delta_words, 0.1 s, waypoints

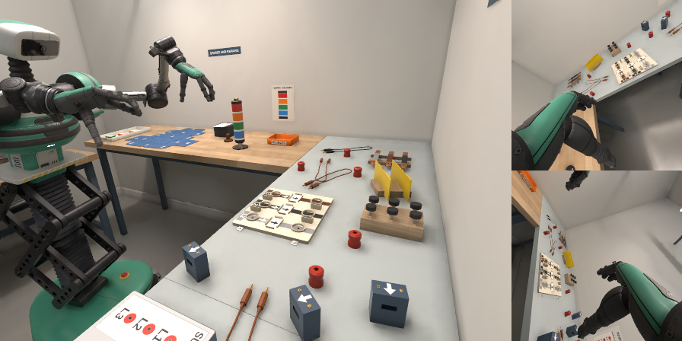R -345 115 660, 69 67 -28, 70 -50 52, 96, tips 15 -12 123, 21 106 124, 4 106 125, -13 107 122, -28 104 102. L -237 100 1065, 0 100 0, -95 0 30, 96, tips 15 12 123, 21 -106 124, 4 -106 125, -13 -107 122, -28 -104 102. Base. Camera 1216, -2 36 93, 100 6 0

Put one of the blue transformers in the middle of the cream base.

R left 13 down 10 near 23 tipaway 8 cw 9 tipleft 7t500500500i500500500m500500500r500500500l500500500 L left 1
